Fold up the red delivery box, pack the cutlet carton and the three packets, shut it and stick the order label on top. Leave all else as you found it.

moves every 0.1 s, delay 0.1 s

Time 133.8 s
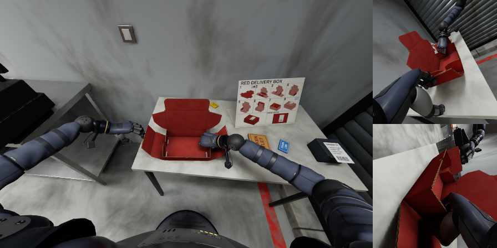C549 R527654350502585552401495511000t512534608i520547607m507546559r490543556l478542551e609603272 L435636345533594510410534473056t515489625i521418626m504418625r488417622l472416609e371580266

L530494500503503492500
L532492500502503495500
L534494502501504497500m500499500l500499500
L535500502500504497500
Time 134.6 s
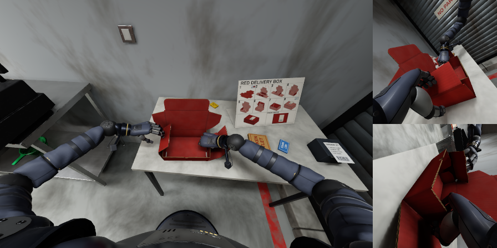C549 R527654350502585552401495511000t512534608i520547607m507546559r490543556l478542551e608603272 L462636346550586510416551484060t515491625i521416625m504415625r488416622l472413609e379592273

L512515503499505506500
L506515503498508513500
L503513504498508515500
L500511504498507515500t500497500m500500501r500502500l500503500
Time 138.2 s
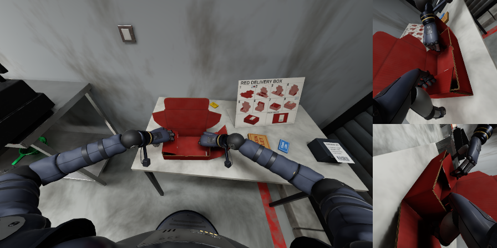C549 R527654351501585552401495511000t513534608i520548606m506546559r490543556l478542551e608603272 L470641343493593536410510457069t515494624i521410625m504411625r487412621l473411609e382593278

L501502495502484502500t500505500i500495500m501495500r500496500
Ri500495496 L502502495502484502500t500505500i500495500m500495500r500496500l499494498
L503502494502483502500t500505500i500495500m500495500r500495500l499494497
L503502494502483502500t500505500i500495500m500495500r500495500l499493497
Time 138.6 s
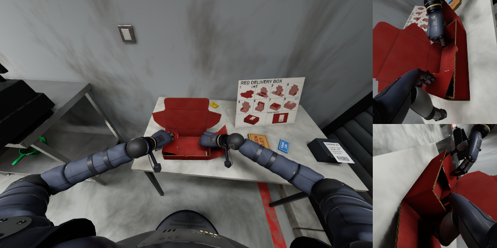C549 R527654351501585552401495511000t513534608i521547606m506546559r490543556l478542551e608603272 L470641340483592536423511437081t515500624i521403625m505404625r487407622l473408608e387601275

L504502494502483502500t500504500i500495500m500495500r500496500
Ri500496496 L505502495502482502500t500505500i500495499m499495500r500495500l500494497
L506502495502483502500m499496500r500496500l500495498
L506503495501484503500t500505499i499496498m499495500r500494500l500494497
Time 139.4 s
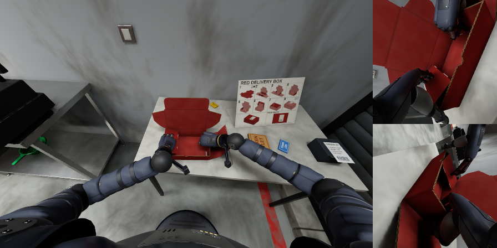C549 R527654351501585552401495511000t513534608i520548606m506546559r490543556l478542551e608603272 L474642334462588527464513408096t515510624i521392623m504391625r487395622l472397603e409619273

L504501502500492501500t500497500m500507501
L502502503t500495500i500508501r500505500
L501502504500499501500m500505500
L500503504500500502500t500495500i500506500m500506500r500505500l500503502
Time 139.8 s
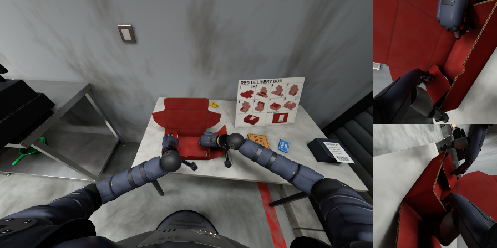C549 R526654351501585552401495511000t513534608i520548606m506546559r490543556l478542551e608603272 L476642334457588523475513404093t515505624i521398625m504395625r487400622l472399604e416622274

L500503504499501503500i500506500m500506500l500505503
L500503504497501503500t500499500i500507500m500506500r500505500l500496498
L500503505496501503500m501506501
L500504505496501503500m501506501
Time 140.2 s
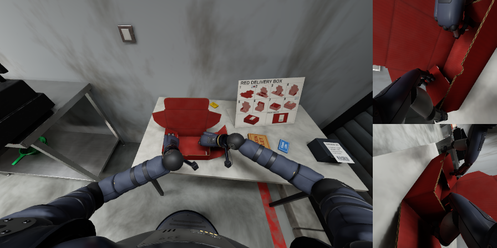C549 R527654351501585552401495511000t513534608i520548606m506546559r490543556l478542551e608603272 L476642336454586522474511404086t515503624i520404625m503400625r487405622l472402606e417622276

L500505504495501504500m501506501r500501500
L501505503493500504500m501506500e506497509
L501505503493500504500t500490501i500506501m501502500r500505500
L500505502495500503500t500482502i500510501m501504501l500501500
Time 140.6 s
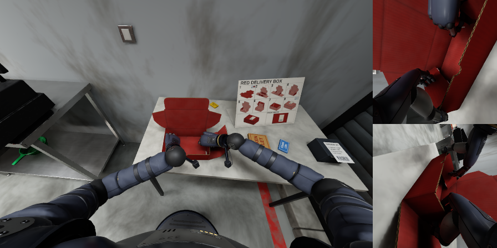C549 R527654351501585552401495511000t513534608i520548606m506546559r490543556l478542551e608603273 L476643337450585517473504404083t515504624i520408625m503404625r487407622l472396602e420621279

L499504501497500502500t500476501i500512501m501505501
Lt501483500i500507500m500504500
Lt501488499i500504499m500506500r500506500l500499500
L499502503t502493499r500507500l500516507
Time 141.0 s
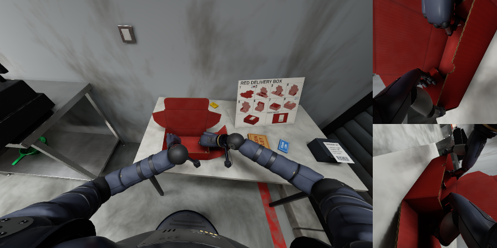C549 R527654351501585552401495511000t513534608i520548606m506546559r490543556l478542551e608603273 L476644336447583514473499404064t514492625i520420626m504406625r487410621l472397603e421621280

Lt501495500i500499500l500514506
L498502502500500499500t501498500i500495501m500502500r500503501l500511504
L496503501t501501500i500492500r500499500l500500501
L495503500501500499500t501511500i501483500m500494500r500492500l500492497
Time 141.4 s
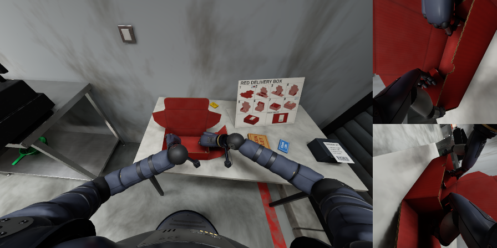C549 R526654351501585552401495511000t513534608i520548606m506546559r490543556l478542551e608603273 L476644336447584515472500404065t514493625i520419626m504408625r487412621l472411609e421621280

L494504499501500499500t501506500i501491500m500499501r500495500l501498500
L493504499501502498500t500512499i500488499m499491500r500487500l500493497
L493504499501504497500m499492500r500488500l500494497
Ri501495497 L490504500500509496500i500494500m499491500r500492500
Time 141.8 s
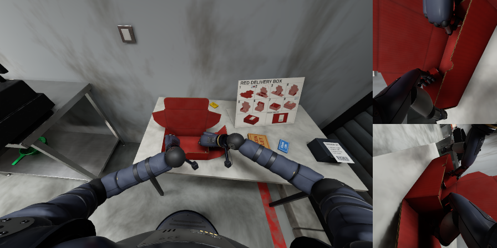C549 R526654351501585552401495511000t513534608i520548606m506546559r490543556l478542551e608603273 L475644336449584519470503405082t515502625i521405626m505404625r487404622l472405607e417621278

L488503502499514495500t500501500i500499500m499496500r500501500l499496498
L487502505499519495500m499500501
L488503508498522495500t500496500i500505500m500504501r500504500l499499500
L489503509498523495500m500506500r500505500
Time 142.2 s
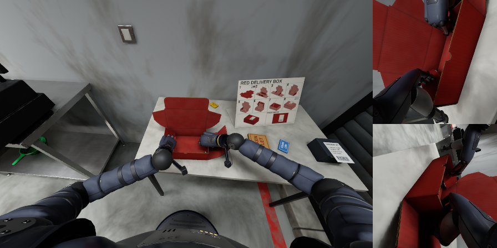C549 R526654351501585552401495511000t513534608i520548606m506546560r490543556l478542551e608603273 L472645336459587529451506413094t515507624i521400625m504396625r488398621l473403606e404616274

L489503510498523495500t500495500i500505500m500509500r500506500l500503501
L491503511497523495500t500496500i500504500m500506500r500506500
L492503512496523495500t500495501i500502501m500501501r500502501l500503501
L493503512496522495500t500493501i500502501m500500501r500502501
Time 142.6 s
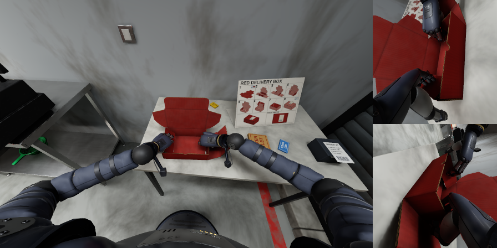C549 R527654351501585552401495511000t513534608i520548606m506546560r490543556l478542551e608603273 L469646340477590538425509435083t515502624i521406625m504402625r488404621l472405607e388604273

L494502511496521496500t500492500i500504500m500502500l500502501
L496502511496521496500t500494500r500501500l500502501
Rt504512492 L496502512495521496500i500504500
L497501511495520497500t500496500i500506500m500504500l500504501
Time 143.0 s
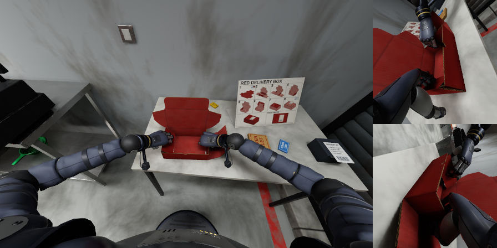C549 R527654351501585552401495511000t513534608i520548606m506546560r490543556l478542551e608603273 L467646344495593538408511462072t515493625i521408625m504404625r488405622l472407608e380591277

L498501511495518498500
L498501510496516499500t500496500m500504500l500503501
L499501508497514500500t501496499i500506500m500503500l500503501
L500503506498511501500i500507500m500503500l500503500e506497511
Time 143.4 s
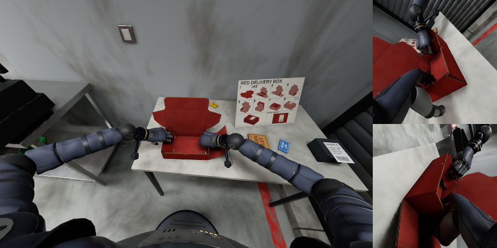C549 R526654351501585552401495511000t513534608i520548606m506546560r490543556l478542551e608603272 L467647347508595531401512488066t515489625i521410625m504408625r488405622l472411609e380583284

L501504505500508503500t500497499i500508500m500504500l500504500
L502505503502505507500t500497500i500508500m500504500l500503500
L503505502504503509500
L503506501507501508500t500496500i500507500m500504500l500503500
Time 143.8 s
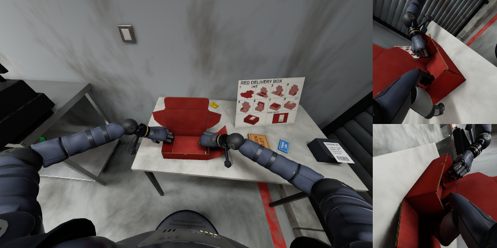C549 R527654351501585552401495511000t513534608i520548606m506546560r490543556l478542551e608603272 L468648349507595529400507501057t515485624i521415625m504412625r488405622l472416609e383582288

L503507500510500505500t500496500i500506500m500504500l500504500
L501506500512500502500t500496500i500506500
L499504500513500501500i500505500m500502500l500502500
hold
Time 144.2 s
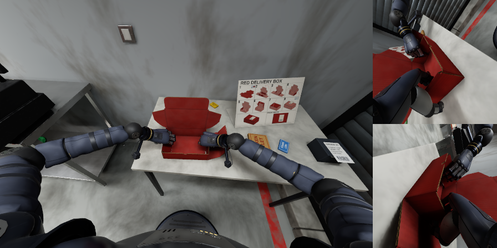C549 R526654351501585552401495511000t513534608i520548606m506546560r490543556l478542551e608603273 L469649349500591542400499503048t516481624i521419625m504416625r488405622l472420609e383583288

L499503501503500500500
hold
hold
L498502502
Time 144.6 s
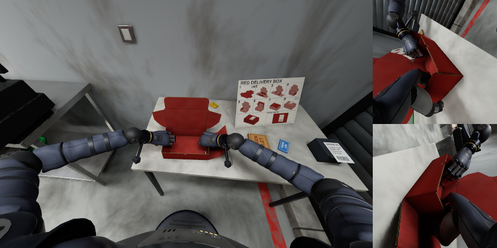C549 R526654351501585552401495511000t513534608i520548606m506546560r490543556l478542551e608603273 L469650349500587549400499503046t515480624i520420625m504417625r488405622l472420609e382584286

hold
hold
hold
hold
hold
hold
hold
hold
hold
hold
hold
hold
hold
hold
hold
hold
hold
hold
hold
hold
hold
hold
hold
hold
hold
hold
hold
hold
Rt503512492
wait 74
Ri501496497
hold
hold
Ri501495497
hold
hold
hold
Ri501496497
hold
hold
hold
hold
hold
hold
hold
hold
hold
hold
hold
hold
hold
hold
hold
hold
hold
hold
hold
hold
Rt504515490i501493496 L497502502r500501500
Rt505521485i503488491m500499504 L496502502t500503500i500501500r500504500l500498500
Rt506522484i503487490m500499503 L495502502t500508500i500498500m500499500r499508500l500495500
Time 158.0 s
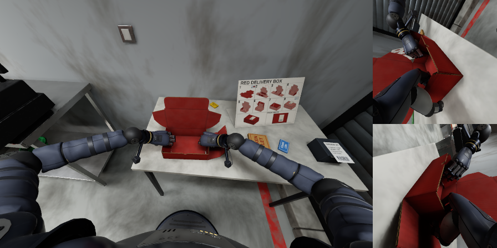C549 R526654351501585552401495511000t512534608i520548606m506546560r490543556l478542551e608603273 L469650349500587549400499503047t515480624i520419625m504417625r488406622l472420609e382584286

Rt506526482i503484488 L494502502t500510500i501497500r499509500l501494500
Lr500506500l500495500
Li501501501m500499500
Lt500502500l500499500
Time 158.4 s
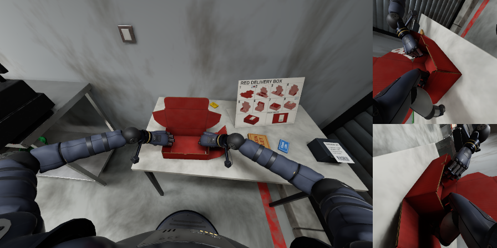C549 R526654351501586552401495511000t512535608i520548606m506546560r490543556l478542551e608603273 L468650349500587549400499503059t515489624i521413625m504416625r487415622l472414609e381583286

Lt500491500i500502500r500508500l500508500
Lt500487500i500501500r500512500l500512500
Lr500512500l500511500
Lt500490500i500501500r500509500l500511500
Lt500491500r500499499l500511500
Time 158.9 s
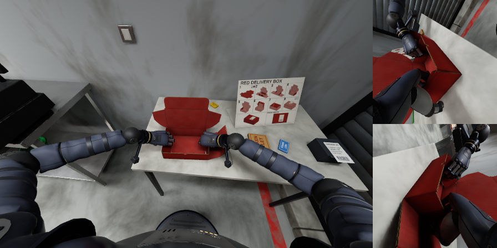C549 R526654351501586552401494511000t512535608i520548606m506546560r490543556l478542551e608603272 L468650349500587549400499503050t515479624i521412625m504415625r487423622l472424609e381583286

Lt500492500l500504500
Lt500501499i500504500m500501500r500497499l500487500
Lt501491497i500511501m500505500r500498500
Lt502478491i500518499m500509499r500501500
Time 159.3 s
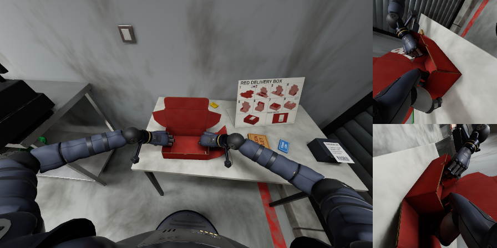C549 R526654351501586552401494511000t512535608i520548606m506546560r490543556l478542551e608603272 L468650349500587549400499503042t515471624i521412625m504415625r487421621l472429610e381583286

Lt503470487i500523498m500511498r500503500l501499499
Lt502479490l501500500
Lt502481491i500523496m500511498r500505500l500501500
L500499501m500511498r500505499l500501500
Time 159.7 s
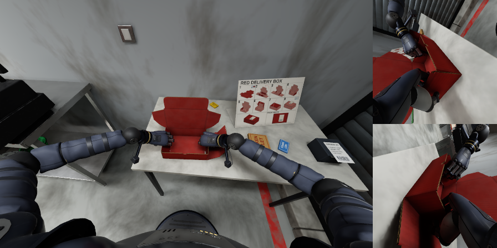C549 R526654351501586552401494511000t512535608i520548606m506546560r490543556l478542551e608603272 L467650349500587549400498503021t516456618i521419625m504422624r487423621l473420609e381583285

L502499501t503482492i499523495m500511498r500505499l500501500
L503500501t503481491i499523495m501511498r500504499l500501500
L504500501t502485494i499518496m501508498r500502500
Lt502487495i499514498m500505499
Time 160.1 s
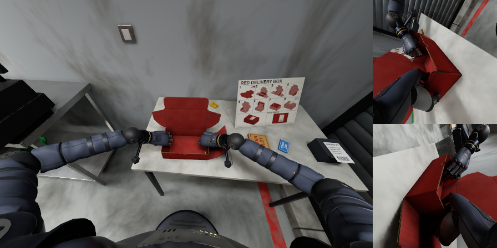C549 R526654351501586552401494511000t512535608i520548606m506546560r490543556l478542551e608603272 L468650349500587549400498503018t516457620i521423625m504425625r487428621l473420609e382584286

Lt502483492i499515497m500506498r500502500
Lt503479490i500516497r500503500l500501500
Lt503475487i500518496m500507498
hold
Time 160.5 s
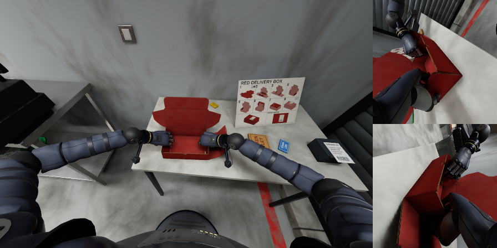C549 R527654351501586552401494511000t512535608i520548606m506546560r490543556l478542551e608603272 L468650349500587549400498503018t516459621i521424625m504426624r487430621l472421609e382584286

Lt503475487i499519496m500508498r501504500l500501500
hold
L503502501502500500500t503482492i499515497m500506499r500503500
L503504501506500500500t502487495i500511498m500504500r500501500
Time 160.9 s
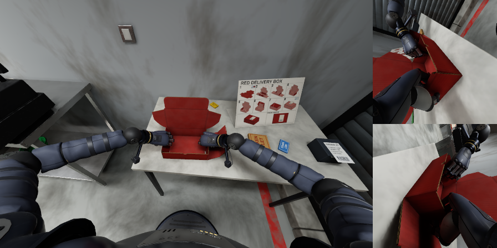C549 R527654351501586552401494511000t512535608i520548606m506546560r490543556l478542551e608603272 L468650349500587549400498503017t516458621i521425625m504427625r488431621l472422609e382584286

L502508501508500499500t501491497i500508499m500502500r500499500
L502512500509500499500t501494498i500506499m500501500
L501514500507500500500t503483493i500511498m500503499
L501514501t505472485i500516496m501506498r500502499l500501500
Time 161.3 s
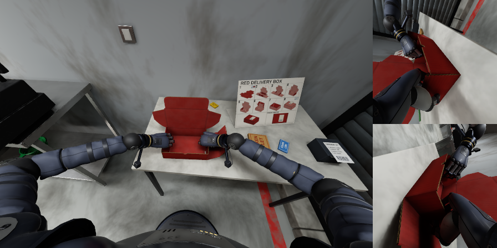C549 R527654351501586552401494511000t512535608i520548606m506546560r490543556l478542551e608603273 L469651349501580560400499503019t515461622i520426625m504427625r488430622l472422609e381587283

L501512501t506471484r500503499
Lt505473487i500518496m500508498r500504499
Lm500507498l500501500
L503509501499500503500t506476488r500503500
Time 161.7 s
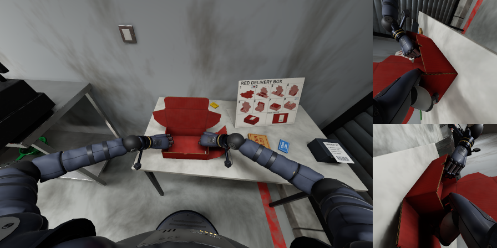C549 R527654351501586552401494511000t512535608i520548606m506546560r490543556l478542551e608603273 L469652349501579561400499502011t513457620i520430624m504431624r488432621l472423609e382588281

L504509501r500501500l500501500
L504509501500501503500l500501500
L504510501501501503500r500498500
L504511501501500503500t507476488i500514496m500506499r500503499l500501500
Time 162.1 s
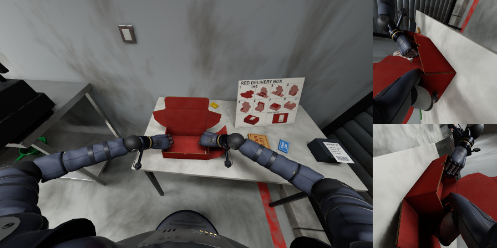C549 R527654351501586552401494511000t512535608i520548606m506546560r490543556l478542551e608603273 L468653350498578563400496502007t512455619i520433624m504433623r488433621l472424609e382589282

L504511502501500503500l500501500
L504512502501500503500
L504512502500500503500l500501500
Lr500502500l500501500
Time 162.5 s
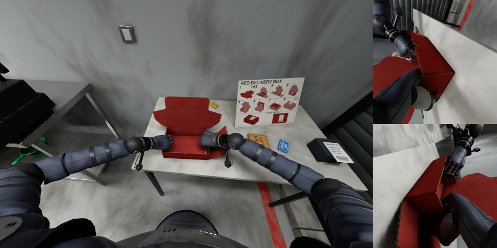C549 R527654351501585552401494511000t512535608i520548606m506546560r490543556l478542551e608603273 L468653350496576565400493502005t512455620i520435623m504435623r487435620l472425609e383591281

Lt507475487
Ll500502500
hold
L503513502500501502500t506481491i500508498m500501499r500499500
L503514503502501504500t505486495i500505499m501500500r500499501l500501500
L503516503503501505500t505490497i500502500m500499501
